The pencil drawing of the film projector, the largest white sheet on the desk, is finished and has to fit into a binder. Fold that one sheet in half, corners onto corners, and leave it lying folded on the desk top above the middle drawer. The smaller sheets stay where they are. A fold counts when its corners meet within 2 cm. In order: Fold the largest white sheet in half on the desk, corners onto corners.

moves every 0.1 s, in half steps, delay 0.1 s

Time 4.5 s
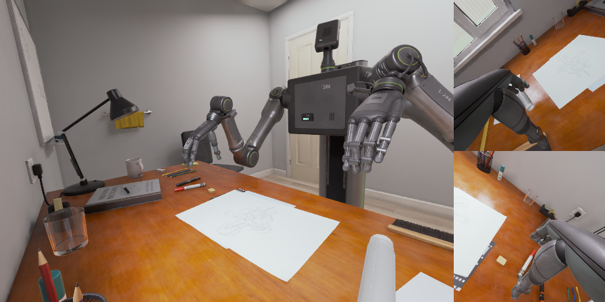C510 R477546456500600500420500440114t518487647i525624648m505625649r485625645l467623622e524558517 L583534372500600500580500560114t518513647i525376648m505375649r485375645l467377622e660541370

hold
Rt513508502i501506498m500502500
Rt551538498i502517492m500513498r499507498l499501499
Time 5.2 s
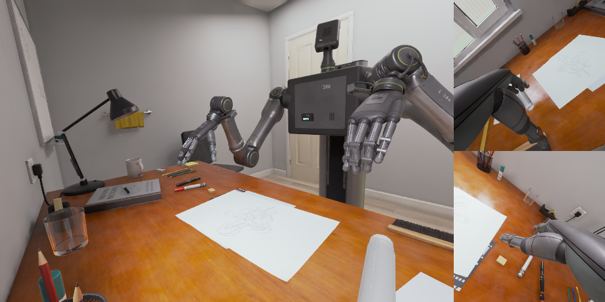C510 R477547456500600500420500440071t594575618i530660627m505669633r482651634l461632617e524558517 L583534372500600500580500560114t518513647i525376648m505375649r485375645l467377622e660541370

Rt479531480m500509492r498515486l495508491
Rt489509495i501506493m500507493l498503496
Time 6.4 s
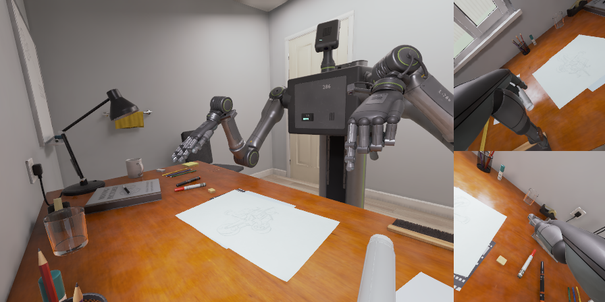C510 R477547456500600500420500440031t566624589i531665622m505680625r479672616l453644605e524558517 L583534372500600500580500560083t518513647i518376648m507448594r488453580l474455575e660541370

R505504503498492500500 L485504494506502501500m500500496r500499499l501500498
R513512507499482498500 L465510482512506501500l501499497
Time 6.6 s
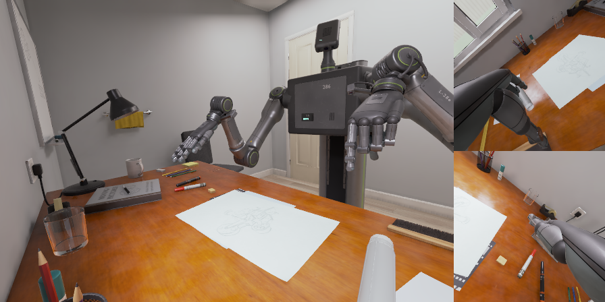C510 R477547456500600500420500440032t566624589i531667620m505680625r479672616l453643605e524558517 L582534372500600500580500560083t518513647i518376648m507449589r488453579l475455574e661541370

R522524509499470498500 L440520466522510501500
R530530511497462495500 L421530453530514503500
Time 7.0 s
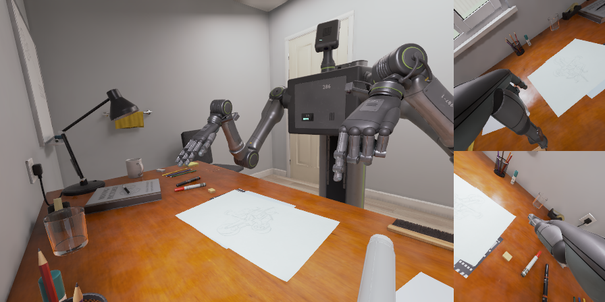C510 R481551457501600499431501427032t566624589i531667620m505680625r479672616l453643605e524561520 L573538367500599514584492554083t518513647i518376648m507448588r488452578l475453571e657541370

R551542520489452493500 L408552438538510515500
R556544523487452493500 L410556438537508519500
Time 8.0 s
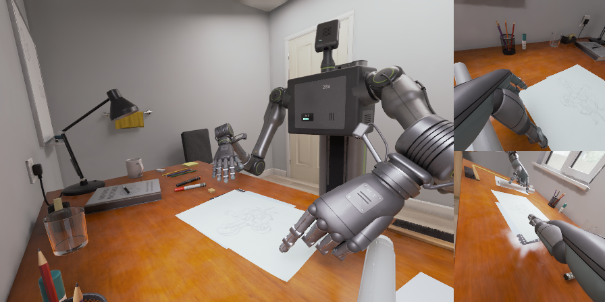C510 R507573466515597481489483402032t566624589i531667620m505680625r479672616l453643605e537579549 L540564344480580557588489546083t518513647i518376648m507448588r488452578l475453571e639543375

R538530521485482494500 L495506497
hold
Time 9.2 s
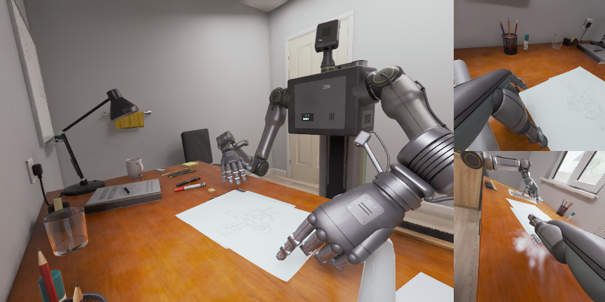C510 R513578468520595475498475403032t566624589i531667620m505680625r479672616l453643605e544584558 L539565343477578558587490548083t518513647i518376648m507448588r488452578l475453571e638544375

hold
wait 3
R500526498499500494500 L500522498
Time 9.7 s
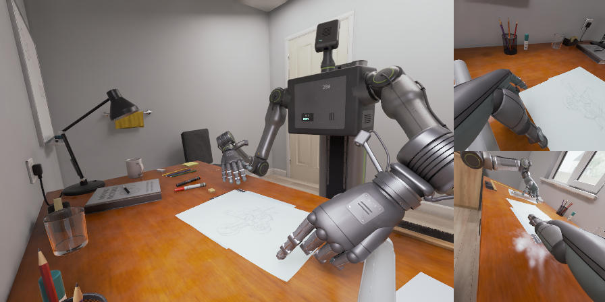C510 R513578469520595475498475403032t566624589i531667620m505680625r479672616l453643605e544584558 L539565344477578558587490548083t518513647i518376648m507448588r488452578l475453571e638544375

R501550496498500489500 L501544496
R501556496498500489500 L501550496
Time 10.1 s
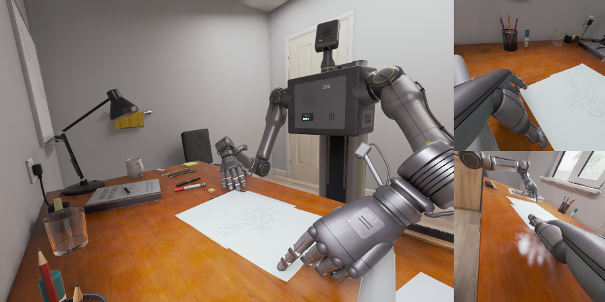C510 R514585468525594475497475403032t566624589i531667620m505680625r479672616l453643605e546585558 L539572343477578558588490547083t518513647i518376648m507448588r488452578l475453571e638545376

R502518500 L501516502
L501510504
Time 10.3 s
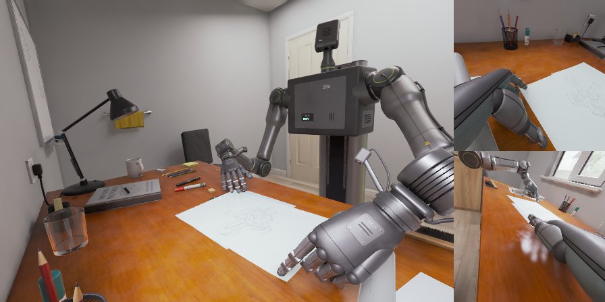C510 R514587468525593475497475403032t566624589i531667620m505680625r479672616l453644605e548585559 L539574343477578558588491547083t518513647i518376648m507448588r488452578l475453571e638546377

hold
Rm500504495l499502496
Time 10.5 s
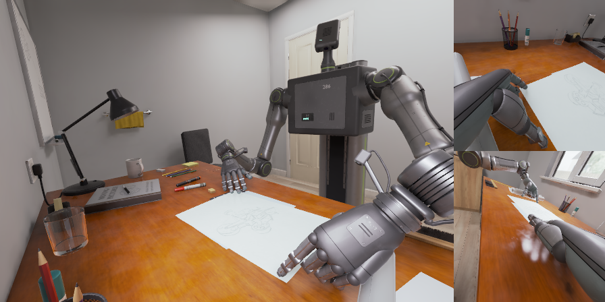C510 R514587468525593474497474403032t566624589i531667620m505680625r479672616l453644604e548586559 L539574343477578557587491548083t518513647i519376648m507448588r488452578l475453571e638546377

Rm500504494l499503496
Rm500504494l499503495
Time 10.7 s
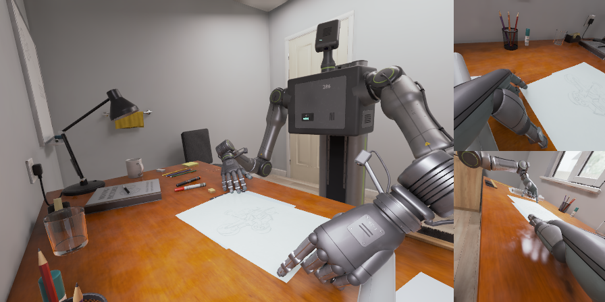C510 R514588468525593474497474404033t566624589i531667620m505681624r479673616l453645604e548586559 L539574343476579557587492548083t518513647i519376648m507448588r488452578l475453571e638547377

Rm500502497l499502495
Rm500502498
Rm500503496r499499501l499501497 L498504518501504496500i498500500
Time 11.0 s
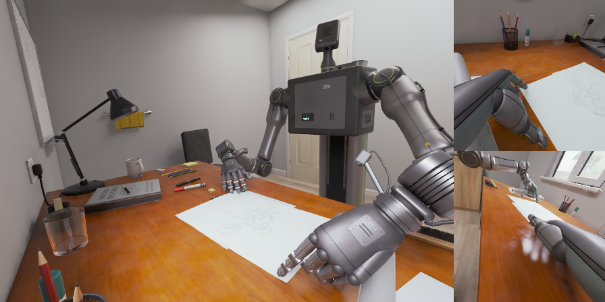C510 R514588468525593474497474404033t566624589i531667620m505681624r479673615l453646601e549586559 L539574343476579557587492548083t518513647i519376648m507448588r488452578l475453571e638547377

Rl500500501 L494504536501510496500
L490506551503514497500i499502500
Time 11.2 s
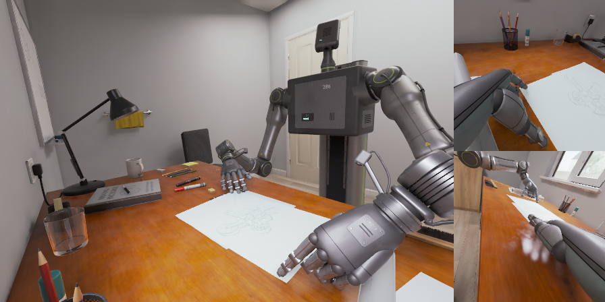C510 R514588468525593474497474404033t566624589i531667620m505682623r479673615l452647599e549586559 L539574343476579557588492548083t518513647i518375647m507448588r488452578l475453571e638547377

Rm500502497r499498502 L491506555503516497500i499504501
L494506544i499505501
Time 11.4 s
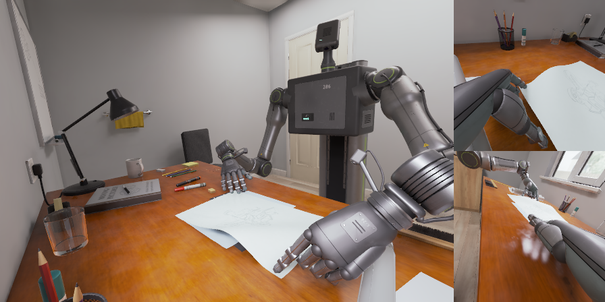C510 R514588468525593474497474404033t566624589i531667620m505681623r479673615l452647600e549586559 L538574346478579558589492545084t518513647i518373647m507448588r488452578l475453571e637548378

Li499507502
Rm500503495r499498502 Li499509502
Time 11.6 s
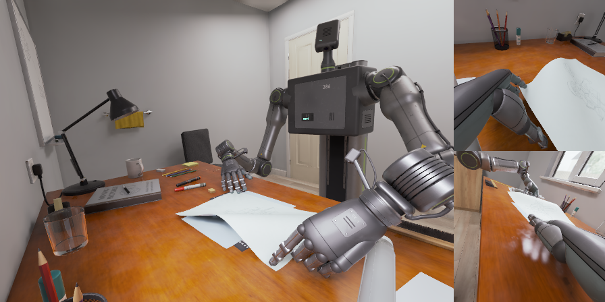C510 R514588468525593474497474404033t566624589i531667620m505681624r479673615l453646601e548586559 L537574350480579558591492542084t518513647i518373647m507448588r488452578l475453571e637549379

Rm500504494 Li499510503
Rm500504493r499498503 Li499512503
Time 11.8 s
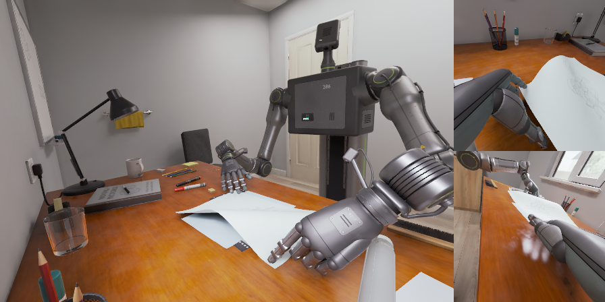C510 R514588468525593474497474404033t566624589i531667620m505681624r479673615l453646601e548586559 L537574351480579559591492541084t518513647i518374647m507448588r488452578l475453571e637549380

Rm500504492 Li499513504
Rm500503495 Li499514504
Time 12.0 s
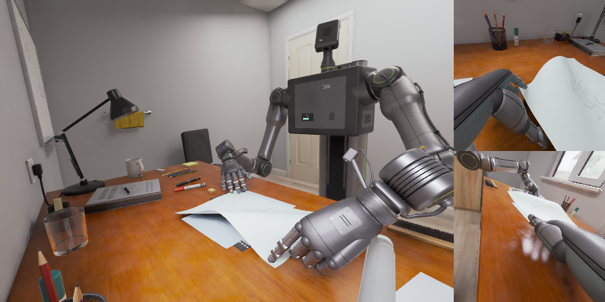C510 R514588468525593474497474403033t566624589i531667620m505682623r479673615l453646601e548586559 L537574351480579559591492541083t518513647i518376647m507448588r488452578l475453571e637550380

Rr499497503 L502506509501496494500i499514503
Rm500498503 L501506513501484494500
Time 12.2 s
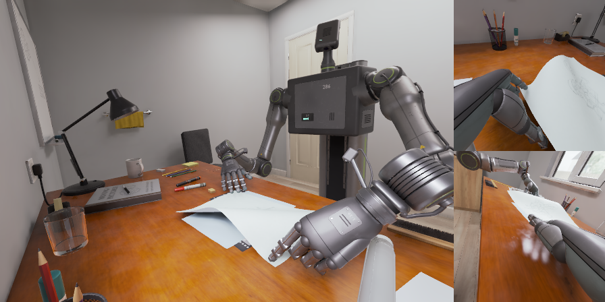C510 R514588468525593474497474404034t566624589i531667620m505684618r479673615l453646601e548586559 L537574351480579559591492541082t518513647i519379649m507448588r488452578l475453571e637549380

Rr499497503 L500506516501476496500
L500508518503470497500
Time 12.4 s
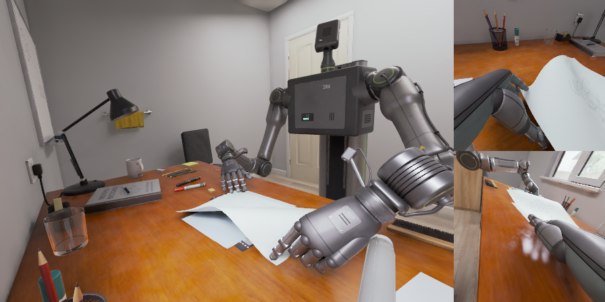C510 R514588468525593474497474404034t566624589i531667620m505684618r479673615l453646601e548586559 L537574352479579558590492543080t518513647i519383650m507448588r488452578l475453571e637550380

Rr499496504 L499508520503466497500
L497508520503466497500i497508501
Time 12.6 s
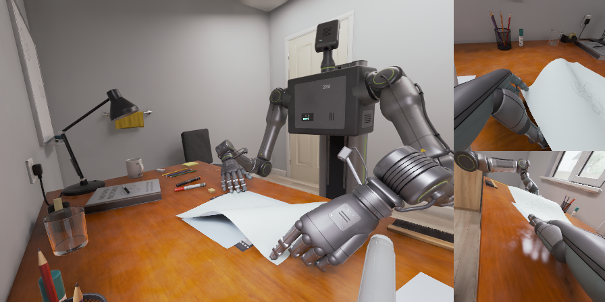C510 R514588468525593474497474404033t566624589i531667620m505683621r479673615l453646601e548586559 L536574353474579556586493550079t518513647i519384650m507448588r488452578l475453571e640553382

L497506520503466497500
L498506518503466497500
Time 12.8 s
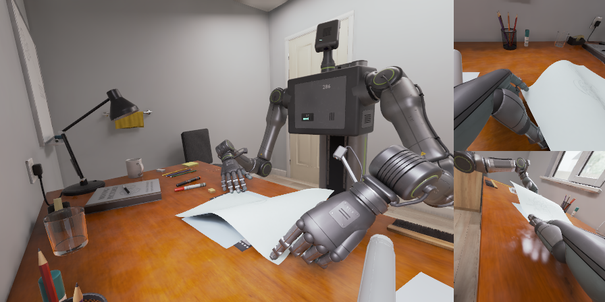C510 R514588468525593474497474404033t566624589i531667620m505682621r479673615l453646601e548586559 L535574354468579553581493558079t518513647i520384650m507448588r488452578l475453571e642556384

Rr499497504 L498504508503464495500
L498500491508462492500i497507501
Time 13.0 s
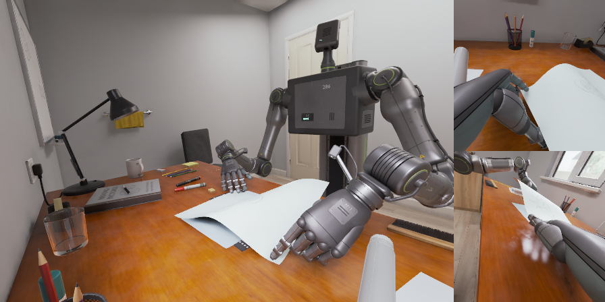C510 R514588468525593474497474404033t566624589i531667620m505682621r479673615l453646601e548586559 L535574355463578550575493566079t518513647i519385650m507448588r488452578l475453571e643559387

L497496477510462490500i496506501
R500502502r499496504 L497494467513462489500
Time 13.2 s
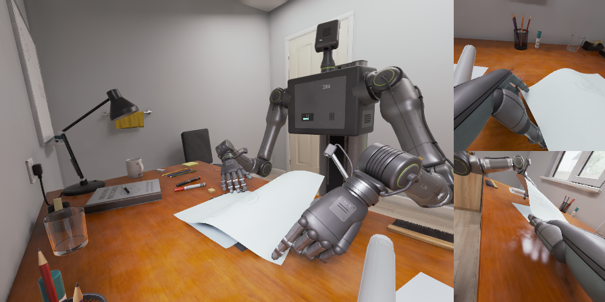C510 R514588468525593474497474404033t566624589i531667620m505682621r479673616l453646601e548586559 L534573355459578547568492573077t518513647i519389651m507448588r488452578l475453571e644561388

L500492471509464490500i496500500
L506488483504466493500i497496499
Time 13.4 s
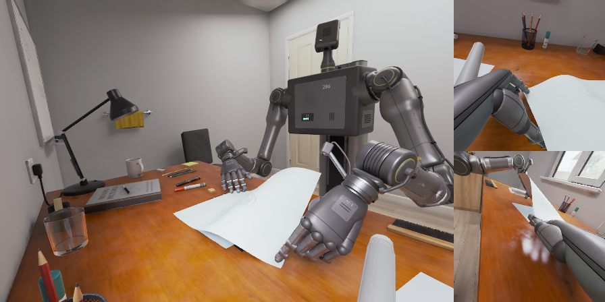C510 R514588468525593474497474404033t566624589i531667620m505682621r479673616l453646601e548586559 L533573353456578545560488579074t518513647i518393652m507448588r488452578l475453571e643561388

L512480494497464497500i498494498
Rr498496505 L516468504494460501500i499493498
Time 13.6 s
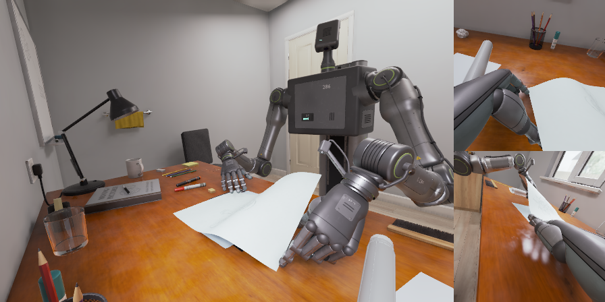C510 R514588468525593474497474404033t566624589i531667620m505682621r479673615l453646601e548586559 L534572350454578542552485584075t518513647i516392651m507448588r488452578l475453571e642561388

L514444509490462506500i501489498
R501502502 L512424511491468510500i502489498
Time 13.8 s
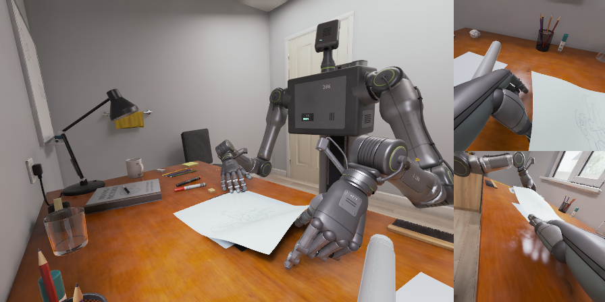C510 R514588468525593474497474404033t566624589i531667620m505682621r479673616l453646601e548586559 L535570350450579536543487589077t518513647i516388650m507448588r488452578l475453571e642562390

L503410515496478516500i502492498
L491404521504486519500
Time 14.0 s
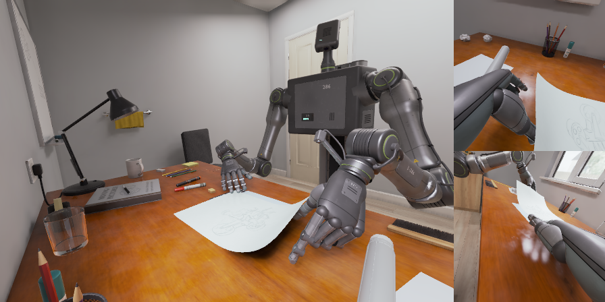C510 R514588468525593474497473404033t566624589i531667620m505682621r479673616l453646601e548586559 L535565350444578528534490594081t518513647i516379649m507448588r488452578l475453571e643564392

L477404528507494516500i501497499
L465408537506500510500
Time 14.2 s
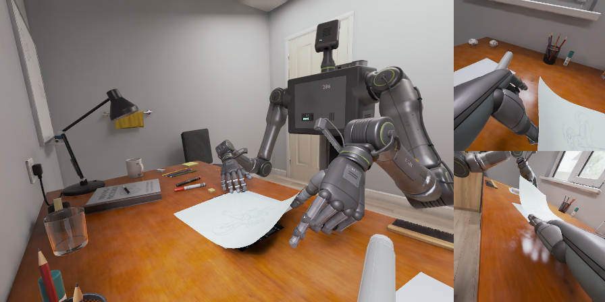C510 R514588468525593474497473404033t566624589i531667620m505682621r479673616l453646601e548586559 L535557351439575525529492595081t518513647i518380649m507448588r488452578l475453571e642563391

L452422548505506503500
L441440560504510499500
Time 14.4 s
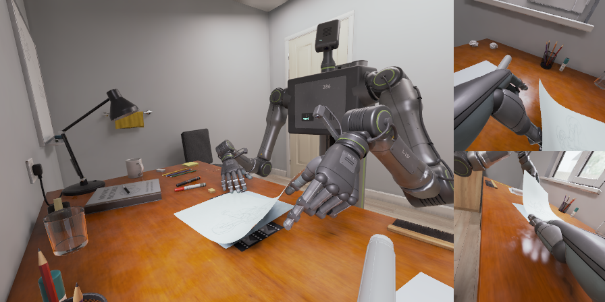C510 R514588468525593474497473404033t566624589i531667620m505682621r479673616l453646601e549586559 L532549354436572526529491595081t518513647i518379649m507448588r488452578l475453571e639561389

L434460563501520494500
L431476560498530491500
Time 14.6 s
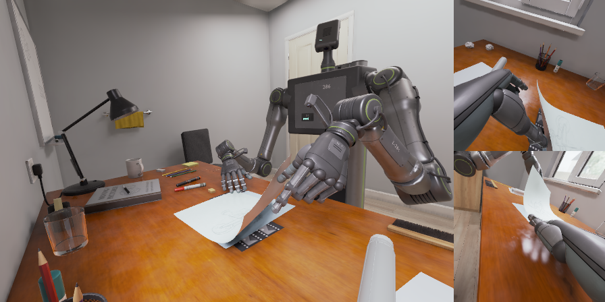C510 R514588468525593474497473404033t566624589i531667620m505682621r479673616l453646601e549586559 L526543360437572530532489594081t518513647i518379649m507448588r488452578l475453571e629558390

L433488558493538488500
L434496563489540485500
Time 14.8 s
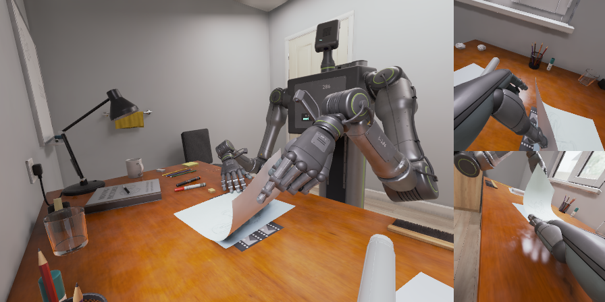C510 R514588468525593474497473404033t566624589i531667620m505682621r479673616l453646601e549586559 L522542364441573533537489592081t518513647i518379649m507448588r488452578l475453571e626557391

Rr498495504 L435500569487536485500
L432502579487530487500
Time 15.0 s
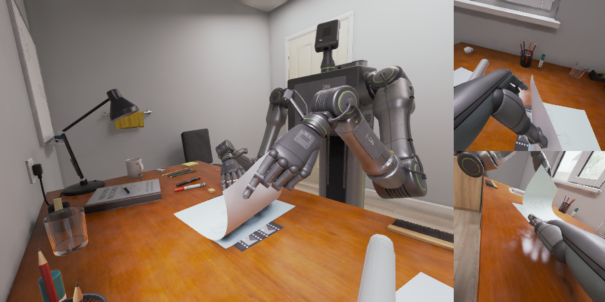C510 R514588468525593474497473404033t566624589i531667620m505682621r479673616l453646601e549586559 L517542369448576537547490588081t518513647i518379649m507448588r488452578l475453571e619555393

L433506585485524486500
L435510588483518486500
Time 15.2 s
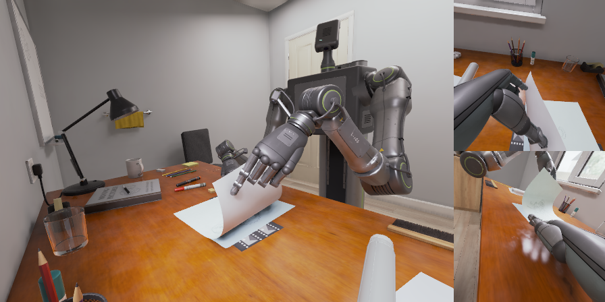C510 R514588468525593474497473404033t566624589i531667620m505682621r479672615l453646601e549586559 L512542375454580539555491583081t518513647i518379649m507448588r488452578l475453571e612554396

L438516590481516485500
Rr499496505 L440524591481512485500
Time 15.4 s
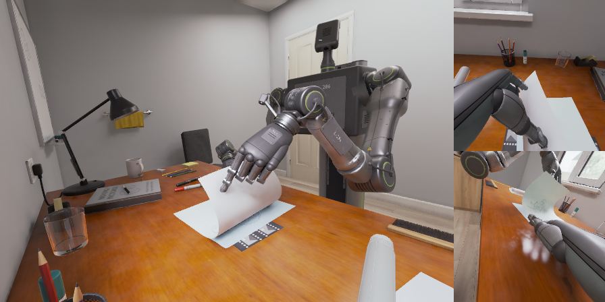C510 R514588468525593474498473404033t566624589i531667620m505682621r479672615l453646601e549586559 L507543381460583538559492580081t518513647i518379649m507448588r488452578l475453571e605554403

L442532589484512488500
Rr499495506 L445540586490510491500
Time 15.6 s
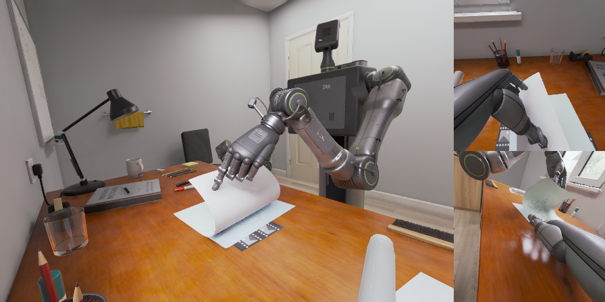C510 R514588468525593474498474404033t566624589i531667620m505682621r479672615l453646601e549586559 L502545389465587535562494578081t518513647i518379649m507448588r488452578l475453571e598554410

L452540573495510495500
L462536559497508497500
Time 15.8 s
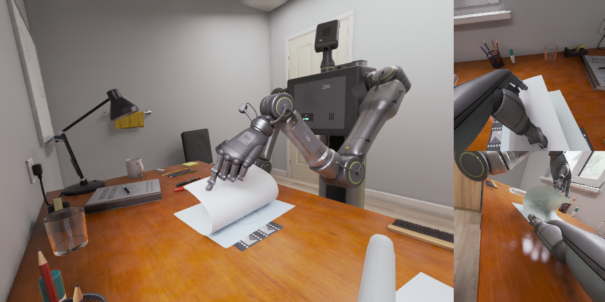C510 R514588468525593474498473404033t566624589i531667620m505682621r479673615l453646601e549586559 L497549396469589533564495576081t518513647i518379649m507448588r488452578l475453571e594555418

L476526540498506500500
hold
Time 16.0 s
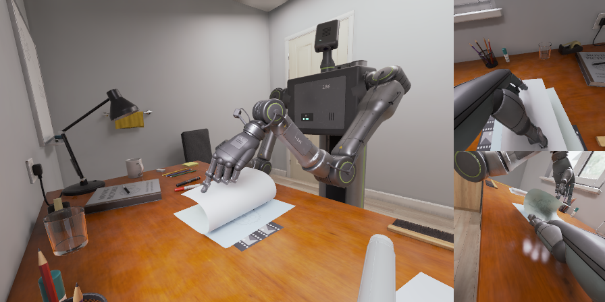C510 R514588468525593474498473404033t566624589i531667620m505682621r479672616l453646601e549586559 L493552401471590533566494575081t518513647i518379649m507448588r488452578l475453571e591555424

hold
hold
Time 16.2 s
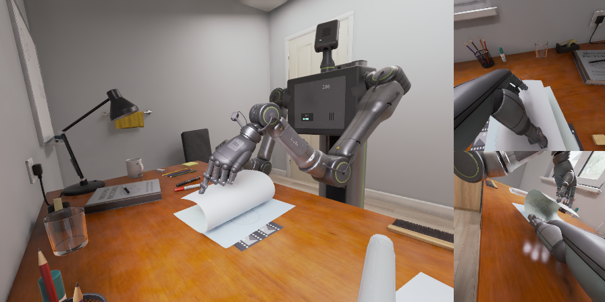C510 R514588468525593474498473404033t566624589i531667620m505682621r479672616l453646601e549586559 L492554404471590533567495574081t518513647i518379649m507448588r488452578l475453571e590556427

hold
hold
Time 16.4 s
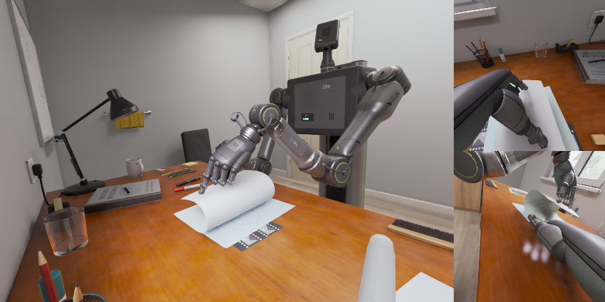C510 R514588468525593474498473404033t566624589i531667620m505682621r479672616l453646601e549586559 L492554404471590533567495574081t518513647i518379649m507448588r488452578l475453571e590556427

hold
hold
L502500499
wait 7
Rr499495506
hold
hold
L497504503
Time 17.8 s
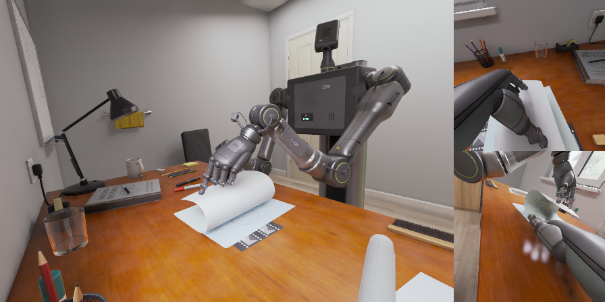C510 R514588468525593473497473404033t566624589i531667620m505682621r479672616l453646601e549586559 L492554404471590533567495574081t518513647i518379649m507448588r488452578l475453571e591556427

L490512510500498502500
L479524520500496502500
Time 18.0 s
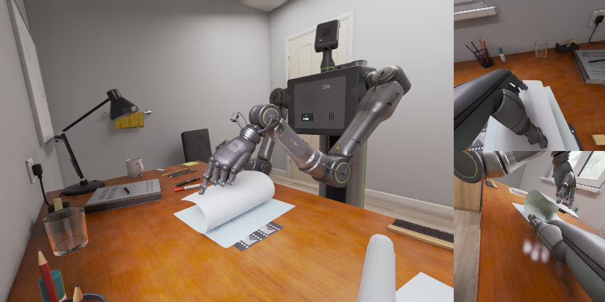C510 R514588468525593473497473404033t566624589i531667620m505682621r479672616l453646601e549586559 L492554404471590533567495574081t518513647i518379649m507448588r488452578l475453571e591556427

Rr498495505 L470534530498494501500
L470534532498494501500
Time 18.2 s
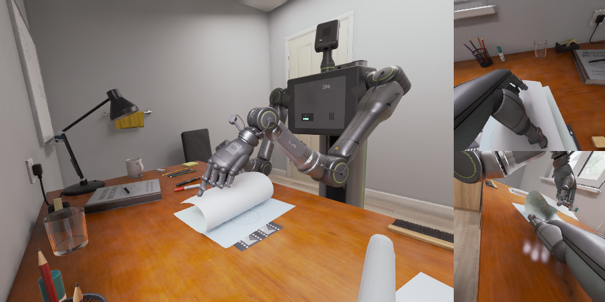C510 R514588468525593473497473404033t566624589i531667620m505682621r479672616l453646601e549586559 L490557405470590532566495575081t518513647i518379649m507448588r488452578l475453571e590557429

L473530529497494503500
L481520518
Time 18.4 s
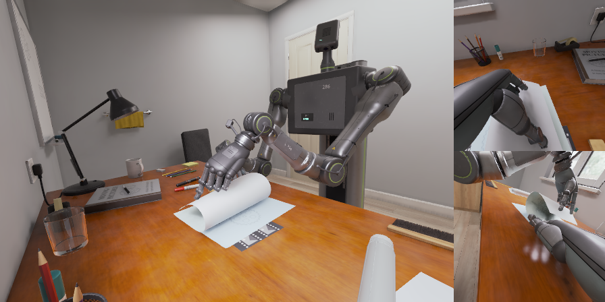C510 R514588468525593473497473404033t566624589i531667620m505682621r479672616l453646601e549586559 L487560408469590531565496576081t518513647i518379649m507448588r488452578l475453571e589558433

hold
L497504503
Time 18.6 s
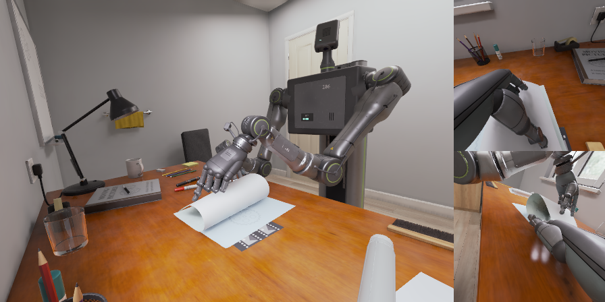C510 R514588468525593473498473404033t566624589i531667620m505682621r479672616l453646601e549586559 L485562409468590530564497576081t518513647i518379649m507448588r488452578l475453571e589558436

L502500500500498500500
hold
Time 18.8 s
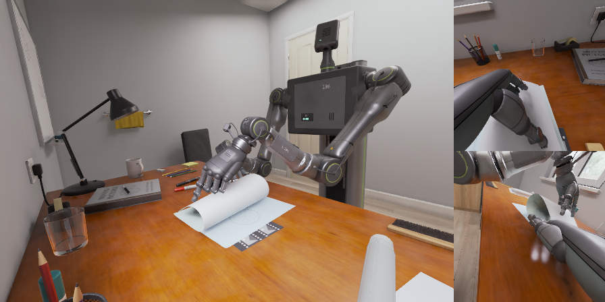C510 R514588468525593473498473404033t566624589i531667620m505682621r479672616l453646601e549586559 L485562410468590530564497577081t518513647i518379649m507448588r488452578l475453571e589558437

hold
L502498500
hold
L500500502501500502500
L496504507505500505500
